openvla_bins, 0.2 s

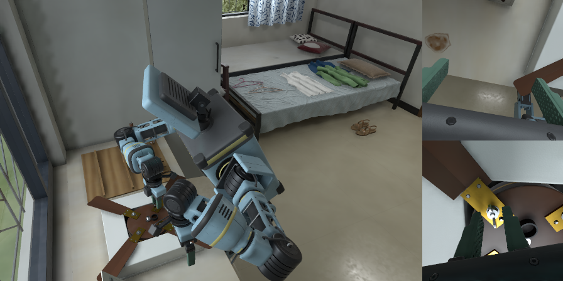R -237 275 1316, -2 81 58, 63 46 -63, 26. L -81 317 910, 0 81 58, -39 -54 75, 110. Base. Camera 1089, 0 -82 -58

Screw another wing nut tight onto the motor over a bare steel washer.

128 125 126 128 127 127 60 128 128 128 128 128 128 255 128 128 128
